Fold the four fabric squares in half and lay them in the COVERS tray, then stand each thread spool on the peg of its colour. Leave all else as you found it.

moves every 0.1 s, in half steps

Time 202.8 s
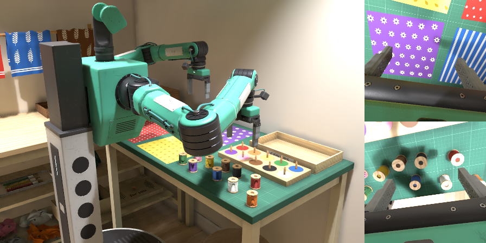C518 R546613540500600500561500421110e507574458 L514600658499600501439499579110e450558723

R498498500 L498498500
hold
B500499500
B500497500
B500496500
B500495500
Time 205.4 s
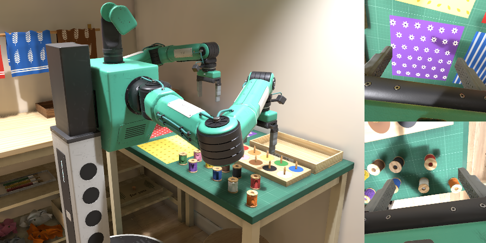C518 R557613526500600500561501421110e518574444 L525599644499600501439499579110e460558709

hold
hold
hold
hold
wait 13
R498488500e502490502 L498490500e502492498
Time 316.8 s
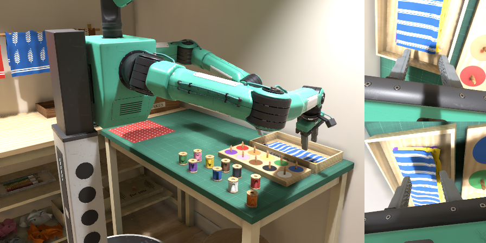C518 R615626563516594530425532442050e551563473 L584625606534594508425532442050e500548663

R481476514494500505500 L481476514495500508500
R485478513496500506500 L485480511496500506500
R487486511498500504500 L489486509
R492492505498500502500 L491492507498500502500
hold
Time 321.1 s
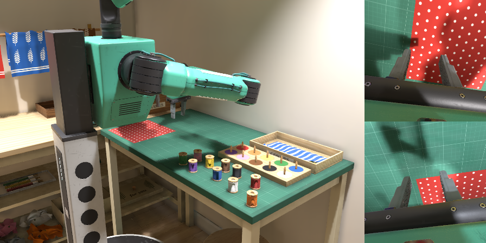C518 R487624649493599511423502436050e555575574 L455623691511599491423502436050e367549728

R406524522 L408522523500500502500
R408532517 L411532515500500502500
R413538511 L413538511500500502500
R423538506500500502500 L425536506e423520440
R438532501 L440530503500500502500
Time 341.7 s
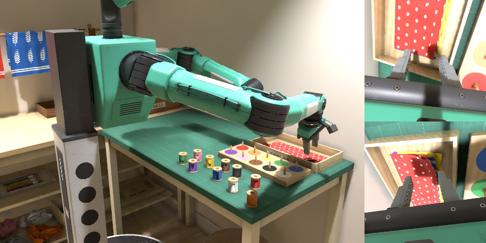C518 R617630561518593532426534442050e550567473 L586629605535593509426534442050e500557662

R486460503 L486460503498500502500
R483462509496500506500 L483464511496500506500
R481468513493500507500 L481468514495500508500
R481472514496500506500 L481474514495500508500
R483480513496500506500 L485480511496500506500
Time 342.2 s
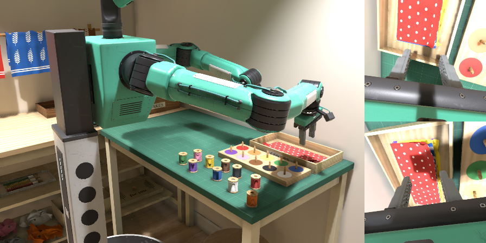C518 R613622564514595528424528441050e552565474 L582621607531595506424528441050e499552667

R487484511 L487484511496500504500
R491490509498500504500 L491490509
hold
hold
L496498500
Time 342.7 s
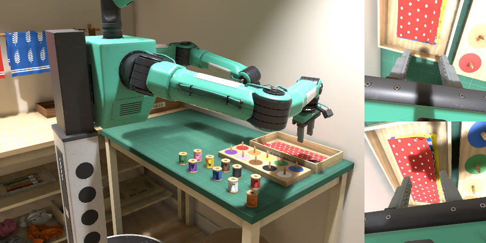C518 R612621565511596527424526441050e553564475 L581620609529595504424526441050e498552670

R496496500
hold
hold
hold
B497500500
B487500500
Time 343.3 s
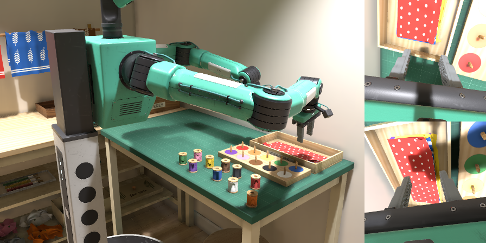C518 R612621565511596527424526441050e552564475 L580620608529596504424526441050e497551670

R496496500 B472500500
L490492497500500500500 B458500500
B449500500
B446500500
B451500500
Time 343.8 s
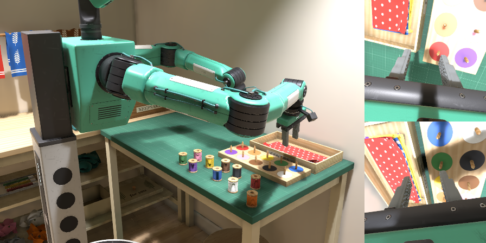C518 R592620553512596527424526441050e534564463 L561619596529596504424526441050e479551658

B461500500
L506504504 B476500500
hold
hold
hold
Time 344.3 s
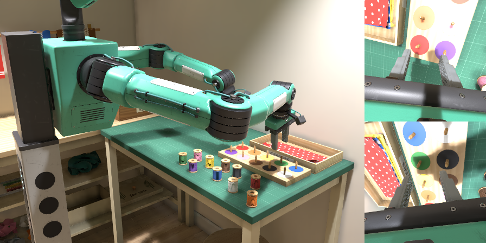C518 R584621548511596527424526441050e525564459 L553620591529596504424525441050e469552652

hold
hold
hold
hold
hold
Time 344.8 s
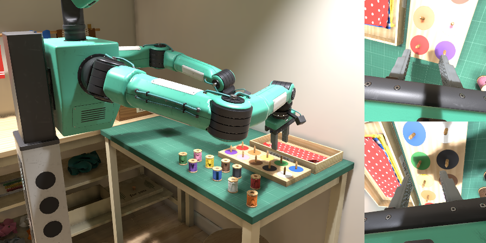C518 R583620548511596527424526441050e524564458 L552619591529596504424526441050e469552652

hold
hold
hold
hold
R495498494498500502500 L489496511
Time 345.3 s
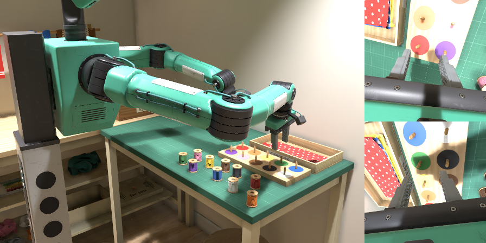C518 R583621548511596527424526441050e524564458 L552620591529596504424526441050e469552652

R491498483494500502500 L478494522498500502500
R484498473492500503500 L465490537
R479498466490500505497 L454488546498500504500
R473500456486502505500 L445486558498500506500
R470500447483502507500 L437486565496500506500
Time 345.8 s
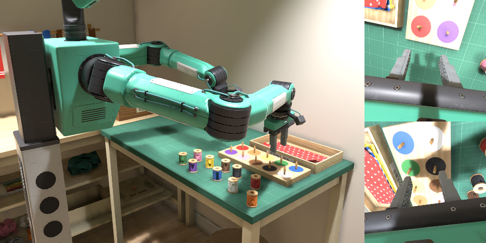C518 R580621540508598519423518439047e522563455 L543617601526596503423523440050e463549665

R469502441485500507500 L432486571496500506500
R466502443485500507500 L430486573495500508500
R464502443487502507500 L430488573495500508500
R464502443488502505500 L430488573495500508500
R462504443490500503500 L430488573495500508500
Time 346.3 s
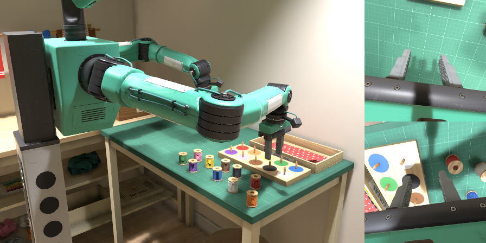C518 R571622525503600506421506439047e517560446 L525614620521598498422516439050e448547686

R460506443492500503500 L430488573495500508500
R460506443494500504500 L430490571495500508500
R462506443494500504500 L432490571496500506500e429496554
R460506443 L432492571496500506500e424492552
R458510442e459482463 L430492571495500508500
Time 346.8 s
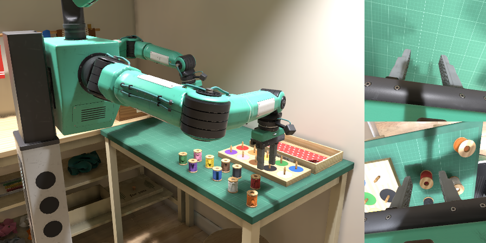C518 R561624509500600501421501438047e507556436 L507612639516598494421509439050e428546703

R457518442 L430492571495500508500
R458522446 L432490571495500508500
R458532452 L437498561495500508500
R467526459 L452494550496500506500
R475520468 L463496537498500504500
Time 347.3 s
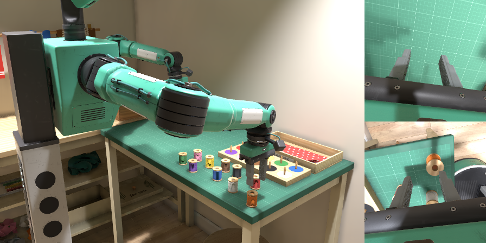C518 R551631496500600500421500438047e495550427 L491610656510599490421502439050e408546712

R480516478 L474498528500498504500
R489508489 L485498515
hold
hold
hold
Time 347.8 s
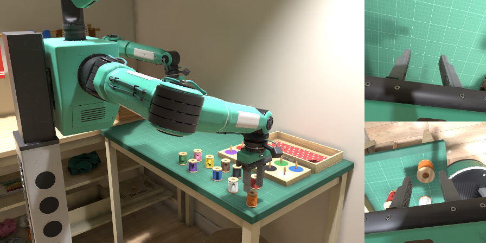C518 R549633493500600500421500438047e493549426 L488610659509599489421500438050e404546714

hold
hold
R498498502
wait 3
R498504502
R496514500
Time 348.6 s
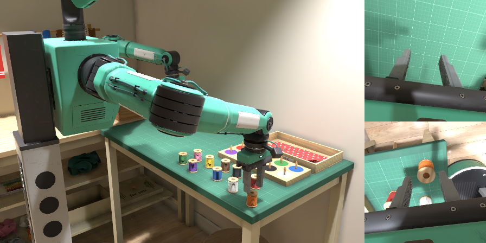C518 R549634493500600500421500438047e493549426 L488610659509599490421500438050e404546714

R496524500
R496530500
R498534500
R498534500498500502500
R498528500
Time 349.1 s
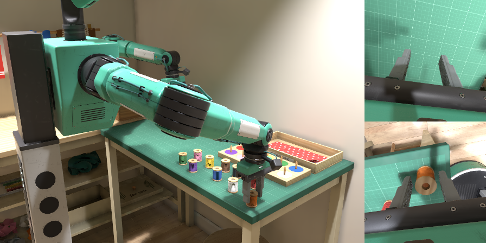C518 R549643493499600500421499438047e496551427 L488610659509599490421500438050e404546714

R496518500
R496508500
hold
hold
R498496500500500498480
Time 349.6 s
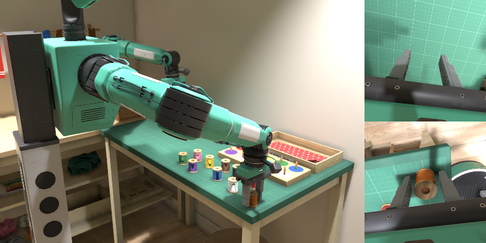C518 R549645493499600500421499438045e496552428 L488610659509599490421500438050e404546714

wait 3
R498498502500500500491
hold
hold
R498486500
R498474500
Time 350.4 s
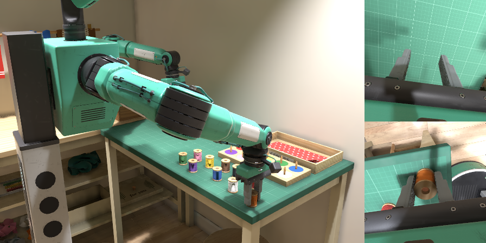C518 R549644493499600500421499438033e496551428 L488610659509599490421500438050e404546714

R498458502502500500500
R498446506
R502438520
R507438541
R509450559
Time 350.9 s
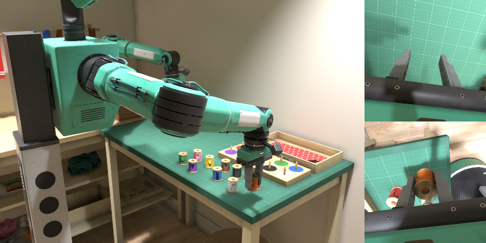C518 R549631497499600501421500438033e495550427 L487610659509599490421500438050e404546714

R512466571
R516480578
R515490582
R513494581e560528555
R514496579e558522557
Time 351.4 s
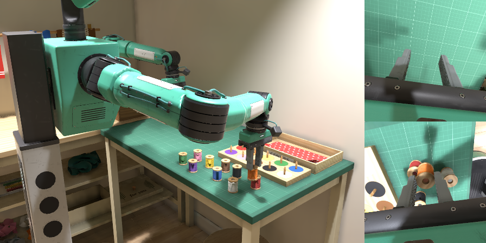C518 R554626517499600500421499438031e509558438 L488610659509599490421500438050e404546714

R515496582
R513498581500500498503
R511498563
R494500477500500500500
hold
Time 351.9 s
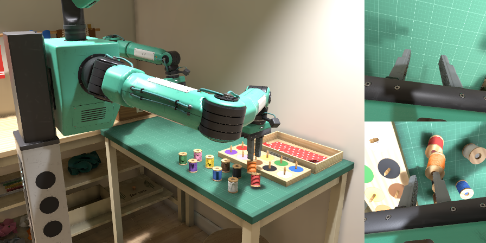C518 R557626531499600500421499438027e517561448 L488611660509599489421500438050e404546714

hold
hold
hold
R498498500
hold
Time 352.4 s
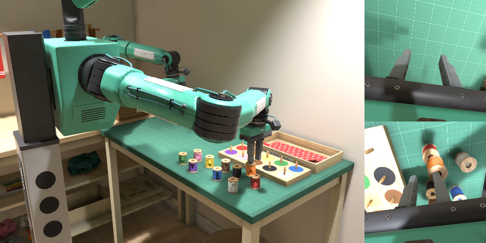C518 R556626527499600500421499439027e516560445 L488610660509599489421500438050e404546714

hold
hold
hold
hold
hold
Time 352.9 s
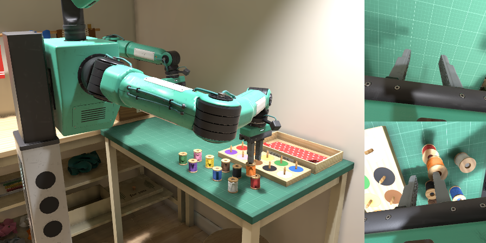C518 R556626527499600500421499439027e515560445 L488610659509599489421500438050e404546714

hold
R496492500
R496488500500500500525
R496488498
R494494496
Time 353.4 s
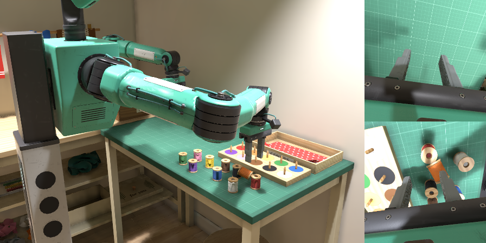C518 R556625527499600500421499439052e515560445 L488610659509599489421500438050e404546714

R491498491
R489500487
R489498485
R489498485
R489498489
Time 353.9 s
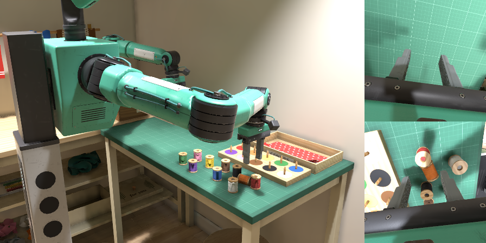C518 R554625523499600500421499439052e513559442 L488610659509599489421500438050e404546714

R493498493
R496498496
hold
hold
hold
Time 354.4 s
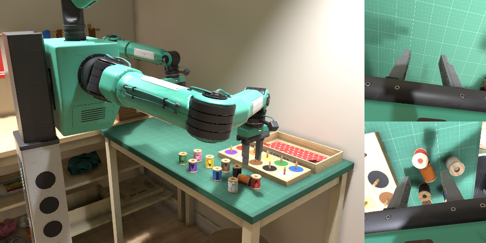C518 R553625522499600500421499439052e512558441 L488610659509599490421500438050e404546714

R491498511498500498495
R484498523
R479502534
R476508544
R474514546
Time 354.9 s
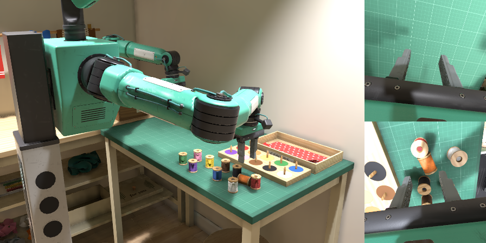C518 R549626529500600500421499439047e515561445 L488610659509599490421500438050e404546714

R474518546
R477526542
R479530538
R484528527
R491522517
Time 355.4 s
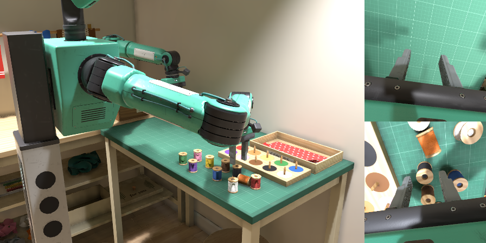C518 R544633539500600500421499439047e520566452 L488610659509599489421500438050e404546714

R493512507
hold
hold
hold
R500506500
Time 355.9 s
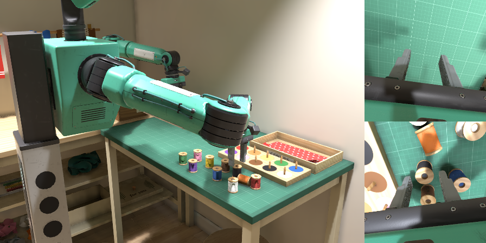C518 R544635540499600500421499439047e520567453 L487610659509599490421500438050e404546714

R500514500e504500504
R498524500e504502504
R498530500
R498534500
R500534500
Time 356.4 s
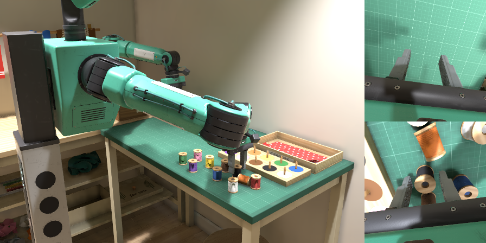C518 R544643540499600500421499439047e521568454 L488610659509599489421500438050e404546714

R500528500502498498500
R498520500
R498508500
hold
hold
R498498500500500500480
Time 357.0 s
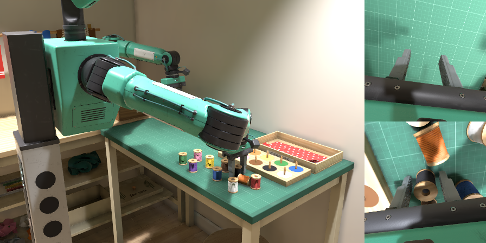C518 R544647540500600501422500438047e521570454 L488610659509599489421500438050e404546714

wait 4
R498498500500500500492
hold
hold
R498486500
R498476500
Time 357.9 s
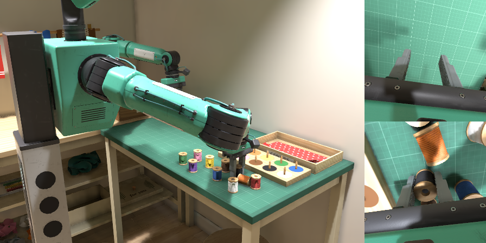C518 R544646540500600501422500438032e521569454 L488610659509599489421500438050e404546714

R498468500
R498468500
R498478500
hold
R498498500
